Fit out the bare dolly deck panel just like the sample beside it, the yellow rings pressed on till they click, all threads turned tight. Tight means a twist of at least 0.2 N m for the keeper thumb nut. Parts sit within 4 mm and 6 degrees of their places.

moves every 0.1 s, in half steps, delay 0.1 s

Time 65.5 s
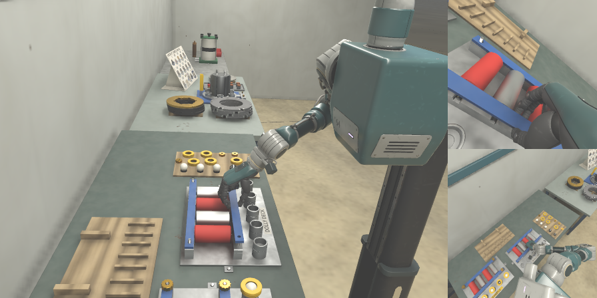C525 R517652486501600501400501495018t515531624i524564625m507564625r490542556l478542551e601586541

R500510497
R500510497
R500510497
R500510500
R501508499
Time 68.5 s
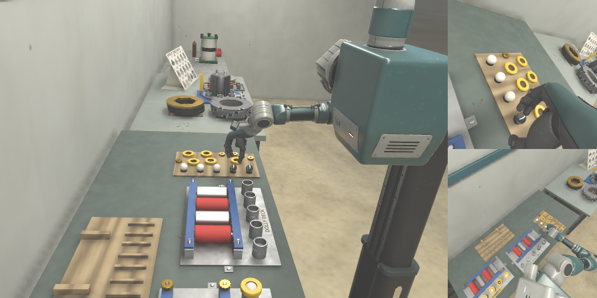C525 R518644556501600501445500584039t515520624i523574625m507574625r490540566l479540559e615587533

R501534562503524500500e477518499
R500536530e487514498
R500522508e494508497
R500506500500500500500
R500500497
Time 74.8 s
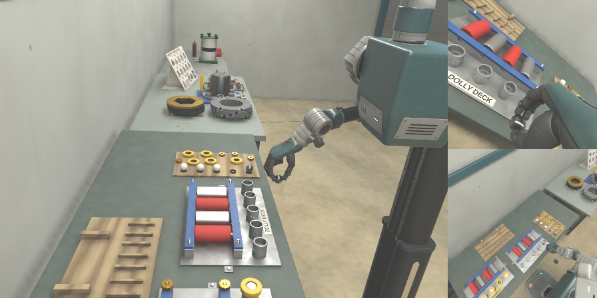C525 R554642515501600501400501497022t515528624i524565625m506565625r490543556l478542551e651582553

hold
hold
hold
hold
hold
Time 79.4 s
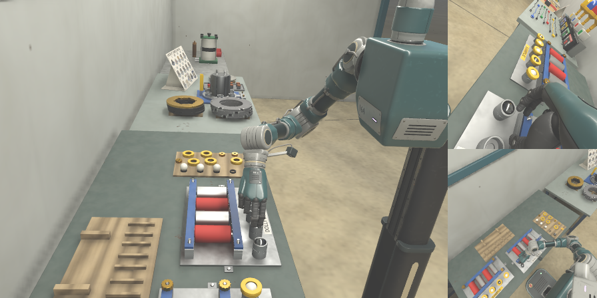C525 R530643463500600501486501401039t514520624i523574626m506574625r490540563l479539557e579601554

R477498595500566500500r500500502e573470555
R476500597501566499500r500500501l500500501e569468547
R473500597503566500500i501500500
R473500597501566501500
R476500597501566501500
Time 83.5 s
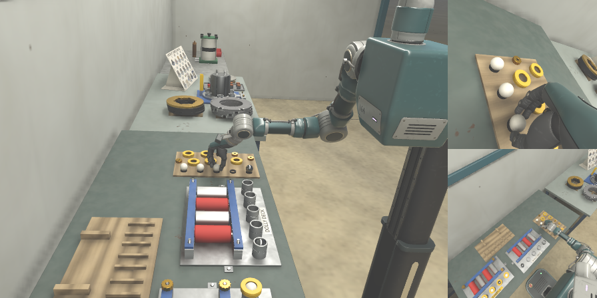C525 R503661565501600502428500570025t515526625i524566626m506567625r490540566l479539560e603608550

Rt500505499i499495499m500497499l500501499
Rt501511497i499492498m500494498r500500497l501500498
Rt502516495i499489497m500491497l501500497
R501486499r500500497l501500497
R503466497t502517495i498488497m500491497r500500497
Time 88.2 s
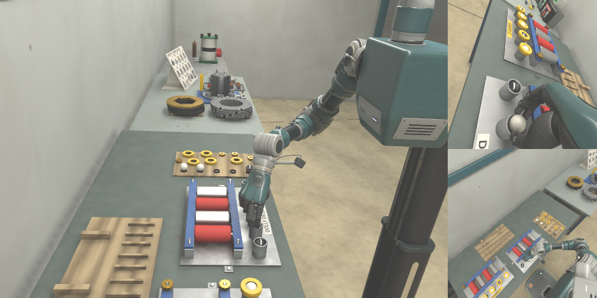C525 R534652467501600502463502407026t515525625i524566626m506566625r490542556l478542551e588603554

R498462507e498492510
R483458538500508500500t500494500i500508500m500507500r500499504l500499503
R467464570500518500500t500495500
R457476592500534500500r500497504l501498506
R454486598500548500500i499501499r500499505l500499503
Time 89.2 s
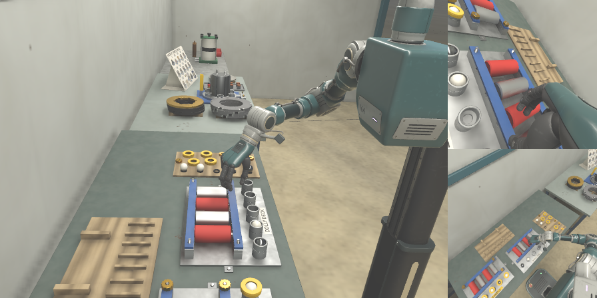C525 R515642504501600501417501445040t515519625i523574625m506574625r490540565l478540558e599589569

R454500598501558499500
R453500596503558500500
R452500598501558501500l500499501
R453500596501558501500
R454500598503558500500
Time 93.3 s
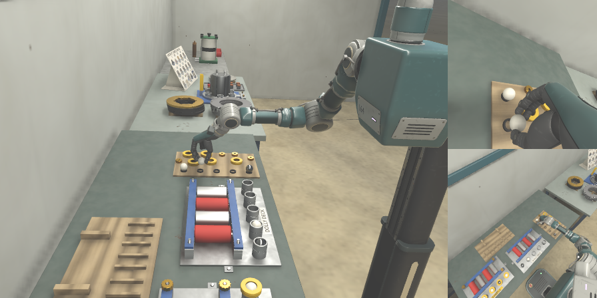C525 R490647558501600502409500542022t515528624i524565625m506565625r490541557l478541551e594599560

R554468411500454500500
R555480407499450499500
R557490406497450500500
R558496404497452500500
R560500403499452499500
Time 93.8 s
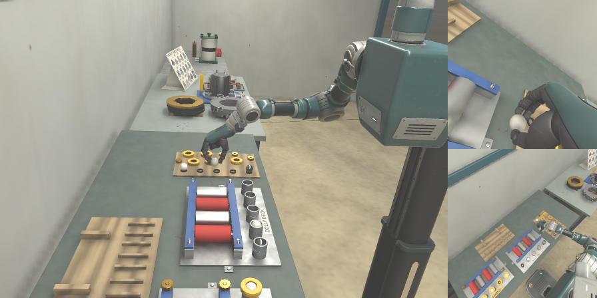C525 R503642536501600502400501503022t515528624i524565625m506565625r490542556l478542551e604593566

R558500404500450500500
R557500406500450500500
R558500404499452499500
R558500404499452499500
R557502406497452500500
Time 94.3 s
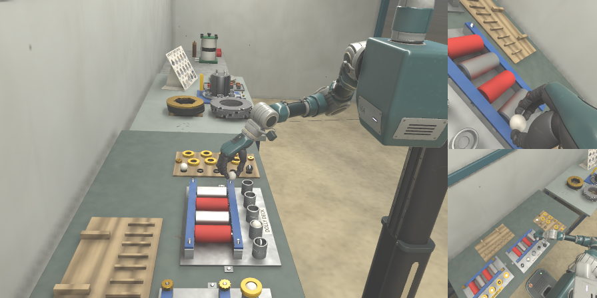C525 R519642511501600502409502459022t515528624i524565625m506565625r490542556l478542551e605589569

R555508407499456501500
R554516408500462500500
R546522424499472499500
R530528450499486499500
R515526475
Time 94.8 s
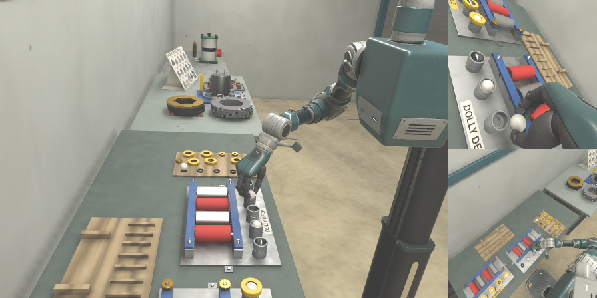C525 R532646489501600502427501431022t515528624i524565625m506565625r490542556l478542551e604595564

R506514492500500500500
hold
hold
hold
R501506499
R501514499
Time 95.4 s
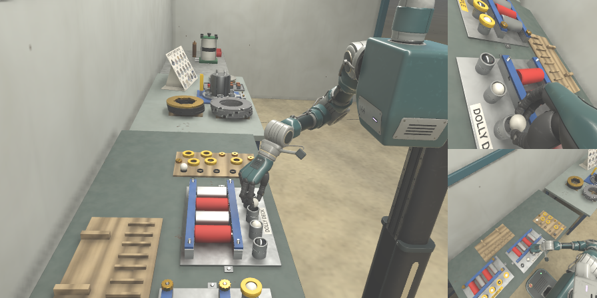C525 R533650487501600501428502431022t515528624i524565625m506565625r490542556l478542551e605596563

R501518499
R500516497
hold
R501502499
hold
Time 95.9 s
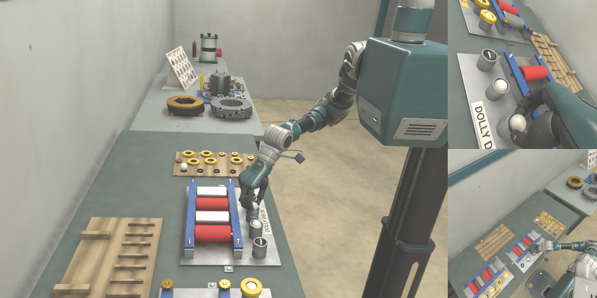C525 R533653487501600501428502431022t515528624i524565625m506565625r490542556l478542551e605597562

hold
Rt500512497i499492498m501494498r500501500
R501498499t500504499i500497499m500498499
R501496499t500499500i500501500m500501500r500499500
R500492497t500499500i500502500m499501500r500499500
R501478499t500499500i500502500m500502500
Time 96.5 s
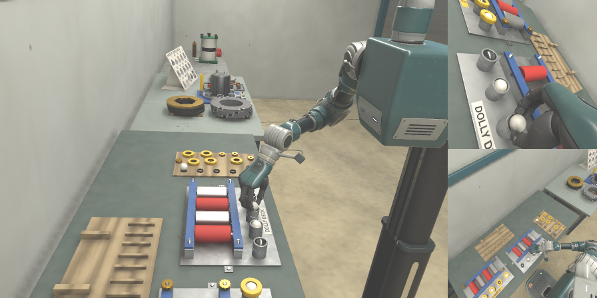C525 R533652488501600501428502431025t514526624i524566625m506566625r490542556l478542551e605597563

R503464506t500501500i499500500m500500499
R503460538500510500500t500498500i500503500m500503500
R505464572500522500500t500493500i500507500m500507500r500498502l500499501
R506474594500538500500r500499506l501498505
R505484602500552500500r500499505l500499504
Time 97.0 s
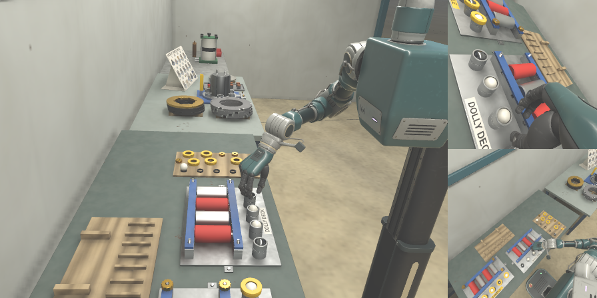C525 R533644498501600501420501439035t514522625i524572625m506572625r490540557l478541552e610584571

R504492603500560500500l500499503e578466504
R505496602501560501500t501500500m501501500r500500502l500500502
R504500603503562500500r500500502
R504502606503562500500r500500502l500500502
R505502608501562499500r500500502
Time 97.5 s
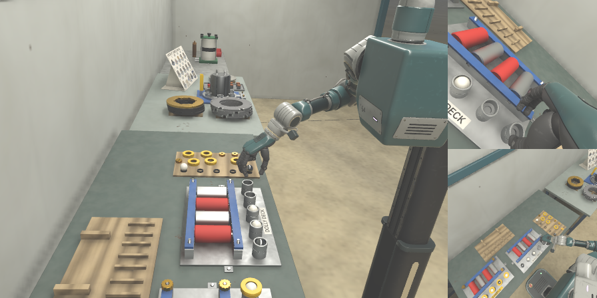C525 R534642526501600501401501489040t515519624i524574625m507574625r490540563l478540557e630581568

R505504608501562499500r500500502l500500502
R505506605503562500500r500500502
R504510603503562500500l501500501
R504520601501556499500l501499501e507534469
R503530593501548499500e496528479
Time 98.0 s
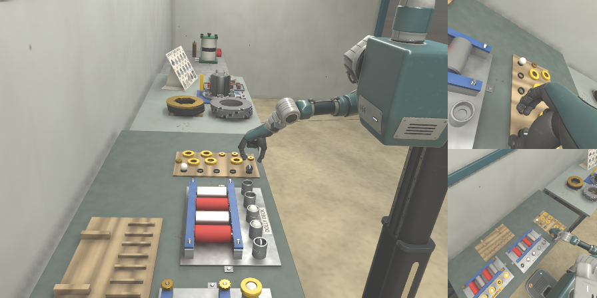C525 R535643554501600501410500543040t515519624i524574625m507575625r490540566l478540559e638589558

R502538564501530499500
R500536530
R501524507
hold
R500500497
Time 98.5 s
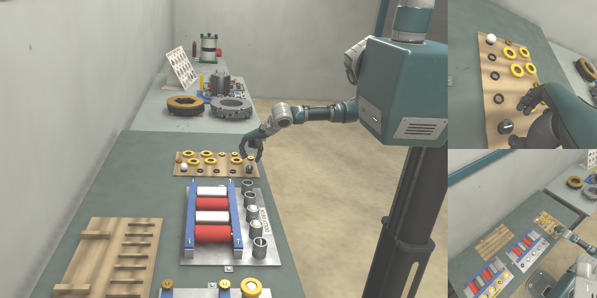C525 R535651566502600501419501558040t515520624i524574625m507575625r490540566l479539559e637592556

hold
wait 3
R497500497
hold
hold
hold
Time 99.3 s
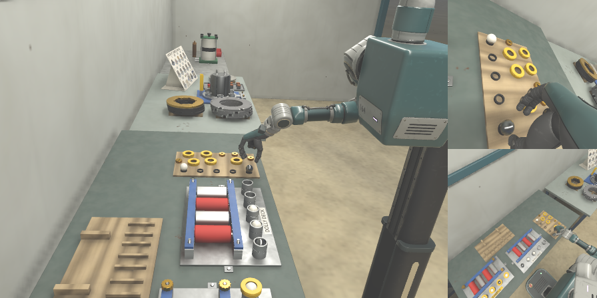C525 R535651566501600501419500558040t515520624i524574625m507575625r490540566l479539559e637592556

R500512497
R500528497
R501538499
R500538497t500503500i500497500m500498500
R500530497t500505500i500491500m500492500
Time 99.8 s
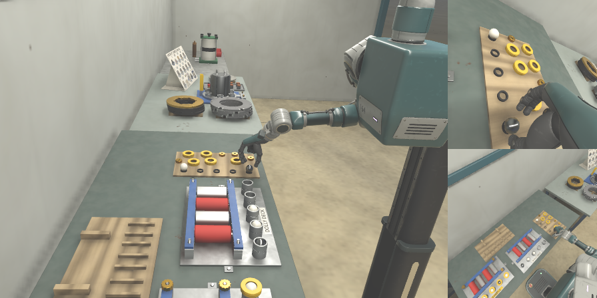C525 R535659566502600501419501558037t515521624i524573625m507573625r490540566l479539559e636595553

R500520497t500505500i500493500m500490500
R501510499t500505500i500494500m500495500
Rt500504500i500496500m500496500
Rt500504500m499500500
Rt500503499m500498499
Rt500510497i499495498m500495498r500501498l500501498
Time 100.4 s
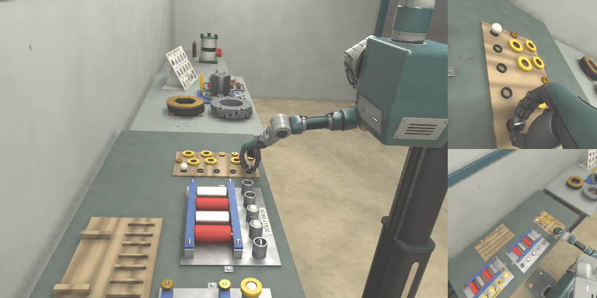C525 R535660566501600501419500558025t515526625i524566626m506566625r490540566l479539559e636596552

R500500497t501516495i498492497m500492497r500500497l501500497
R500496497i498491497l501500497
R500478497t501516496i499490498m499492498r500500497l501500497
R500454494r500500497
R499434476500490500500l500500498e508468529
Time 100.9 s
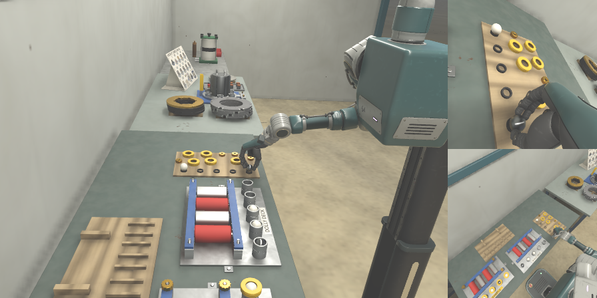C525 R535658566502600501419500558022t515528624i524565626m506565625r491540562l479539555e636595553

R499426458500478500500i498491497m500493497r499500497l500500498e507458537
R496440440500468500500e503460535
R495460428500464500500r500501497l500501498e498466530
R494474421500462500500e491474525
R495484419500462500500e487478524
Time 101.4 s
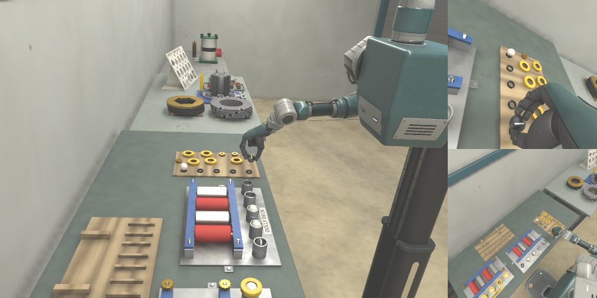C525 R534643552501600502407500537022t515527624i524565625m506564625r490540558l479540552e637586561

R495492419499462501500r499501499l500501499e482482522
R494496418499462501500e475488520
R494498418500464500500e468492522
R494500418499464499500r500502499l500501499e463494521
R494502418499462499500
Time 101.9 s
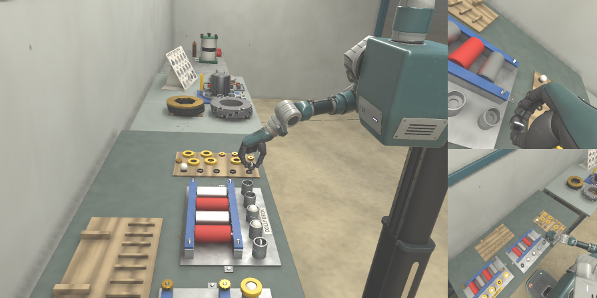C525 R533642529501600502400501500022t515527624i524565625m506564625r490542556l478541551e629584566

R496506416500462500500
R497510415499464501500
R497516418499468501500
R496524438500480500500
R498530463499492499500
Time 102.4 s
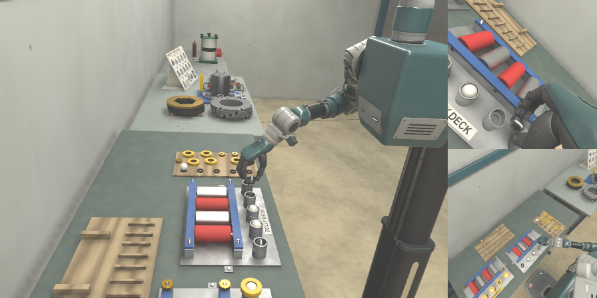C525 R531646509501600502404501471022t515527624i524565625m506564625r490543556l478542551e619590566

R501522483
hold
hold
hold
hold
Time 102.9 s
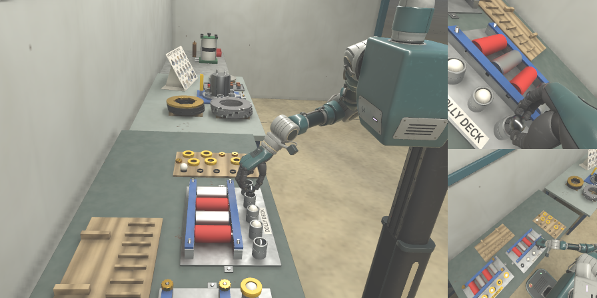C525 R531649507501600501405501470022t515527624i524565625m506564625r490543556l478542551e619592564

R500506497
R500514497
R501516499
R501514499
R501510499
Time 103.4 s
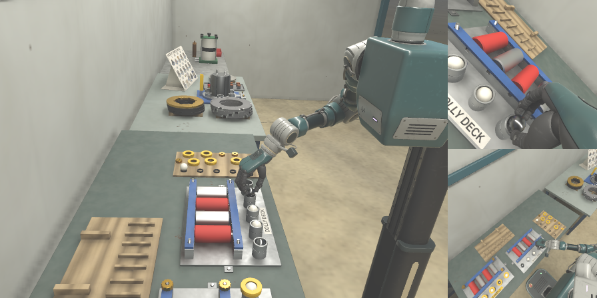C525 R531653507501600501405501470022t515527624i524565625m506564625r490543556l478542551e619593563

hold
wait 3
Rt501508498i499496499m500497499
R500498497t500499500i500499500m500499500
R500496497i500501500m500501500
R500492497t500499500i500502500m500502500
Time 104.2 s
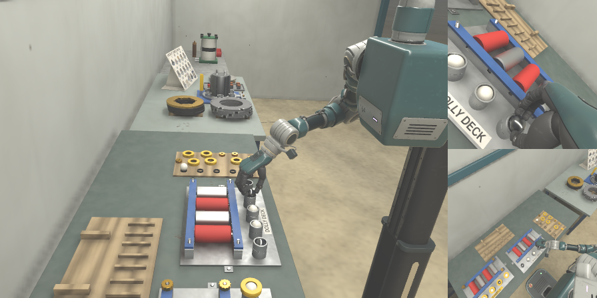C525 R531652507501600501405501470023t515526624i524564625m506564625r490543556l478542551e619593563

R500478500t500497500i500505500m500506500r500499502l500499501
R496462504t500498500m500504500r500500504l501498505
R468458527500506500500t500494500i500507500m500508500r500499504l500498504
R440464550500512500500i500506500r500498506l501498504
R423476567500522500500l501499505
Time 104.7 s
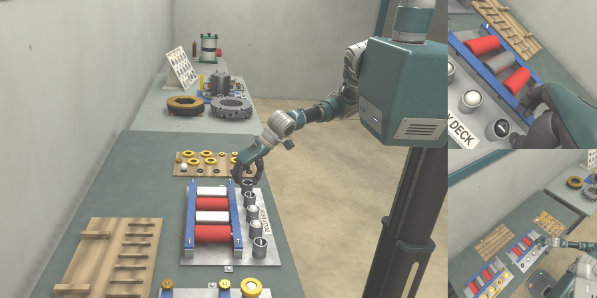C525 R525644513501600501403501474037t515521624i524573625m506573625r490541561l478539555e614590567

R420486572500528500500r500500503
R420492572500532500500r500500502
R421496571501534501500r500500502l500500501
R420498570501534501500
R421498571501534501500
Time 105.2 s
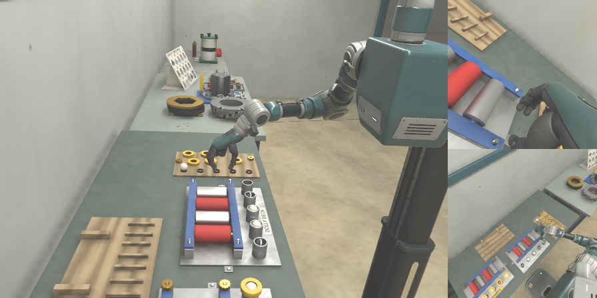C525 R503642533501600501400501503040t515519624i524574625m506574625r490541565l479539559e602594565

R420500572501534501500
R420500572503534500500
R421502571503534500500
R421506571501532501500
R424516568501528501500
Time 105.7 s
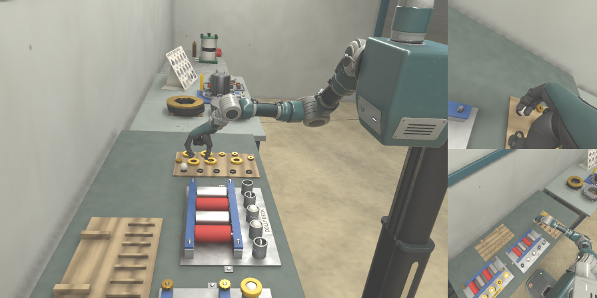C525 R479644555502600501407501536040t515519624i524574625m506574625r490541566l479539559e585599558

R431524564501526501500
R453532544501516501500
R478536521
R494524505
hold
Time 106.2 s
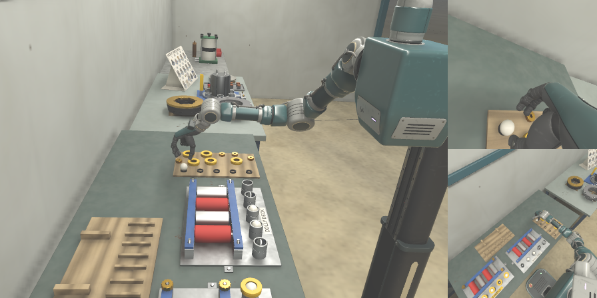C525 R470651564502600501411501545040t515519624i524574625m506574625r490541566l479539559e574600553

hold
hold
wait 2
R504498499
hold
hold
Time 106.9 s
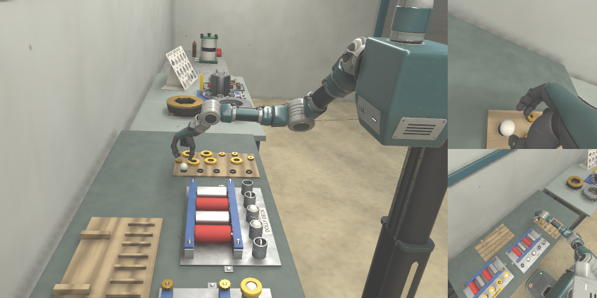C525 R470651564501600501411501545040t515519624i524574625m506574625r490541566l479539559e575600553

hold
R503512497
R503526497
R503536497
R501538499t500503500i500497500m500498500
R503530497t500508500i500492500m500492500
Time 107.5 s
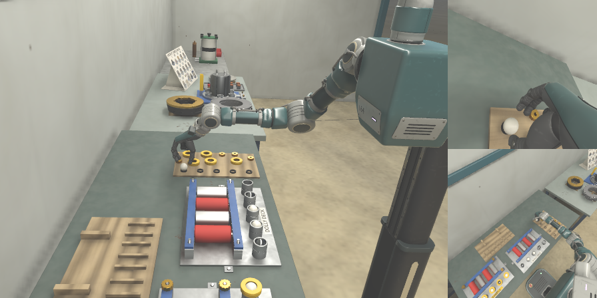C525 R470657564501600501411501545040t515519624i524574625m506574625r490541566l479539559e574602551

R503518497t500502500i500499500m501500500
R504508499t501507499i500497499m500497499r500500499l500500499
Rt500503500i500496500m500496500r500500501l500501500
Ri500496500m500496500
Rt500497501i500496501m500496501r500500501l500500501
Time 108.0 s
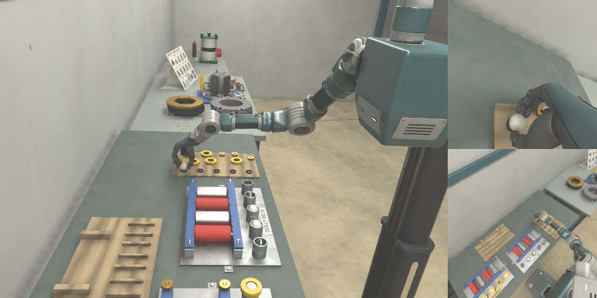C525 R471661564501600501411501545026t515526624i524568625m506568625r490541566l478539559e574603550

Rt500502500i500499500m501500500
Rt501508498i499496499m500498499r500500498l501500498
Rr500500497
Rt500508498i499495499m500497499r500500497l501500497
Rt500509498i499494498m500496499r500500497l501500497
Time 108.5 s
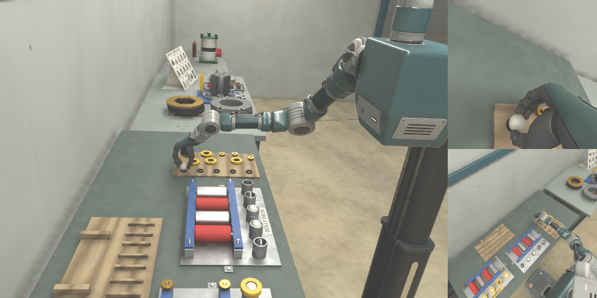C525 R471661564501600501411501545024t515528624i524567626m506566625r490541564l479539557e574603550

Rt501510498i499493498m500495499r500500497
Rt501511497i499493498r500500497l500500498
Rr500500497l500500498
Rl500500498
Rr500501497l500501498
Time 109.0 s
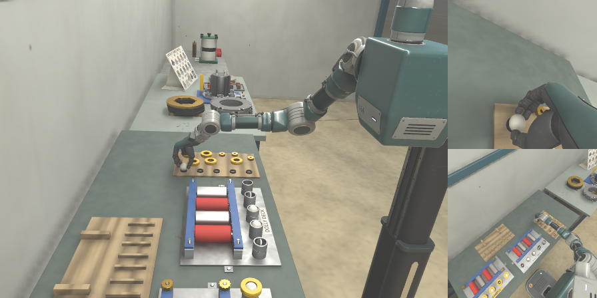C525 R471661564501600501411501545023t515528624i523566625m506565625r490540559l479539554e574603550

hold
R500494497
R503476497r499501498l500501499
R507452493
R529432484500492500500
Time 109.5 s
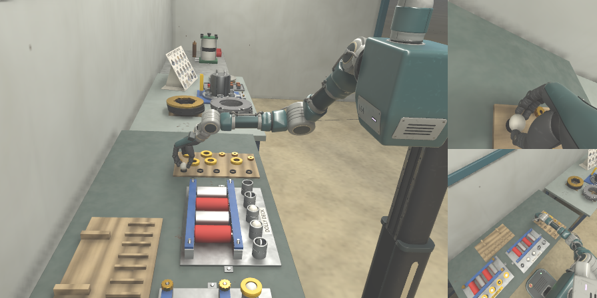C525 R471656563501600501411500545023t515528624i523566625m506565625r490542556l478541552e575602551

R552424470500482500500e551476548
R575438457500474500500t501512497m500495498r500501499l500501499e570472555
R591458445500470500500t501514497i499492498m499494498
R598478441500466500500t502515496i499491498m499493497
R600488439499466499500t502516495
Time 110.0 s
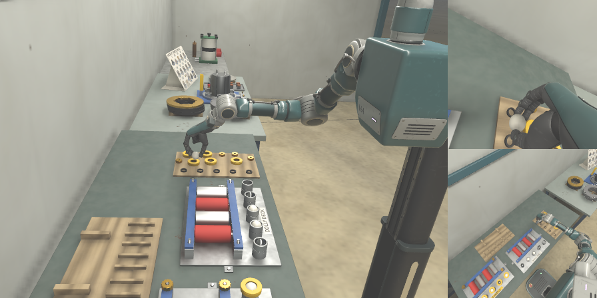C525 R490642552500600502403500523022t515528624i524566625m506565625r490543556l478542551e594595564

R600496439499466499500
R600500439499466499500
R600502439499464499500
R600504439500466500500
R598510441500468500500
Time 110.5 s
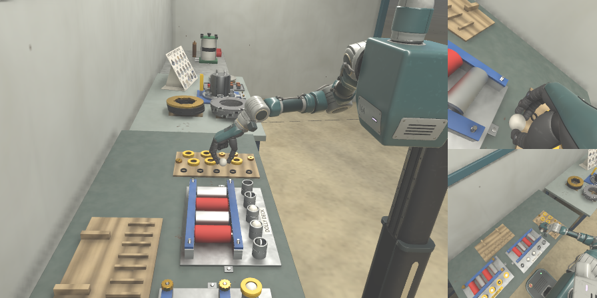C525 R513642537500600502400500494022t515529624i524566626m506565624r490543556l478542551e615584571

R591518445499472499500t501513497m500495498
R566526460499484499500t501511498i499492498
R538532476t501510498i499493498m501496499
R514522489501498499500t501511497
R504510496
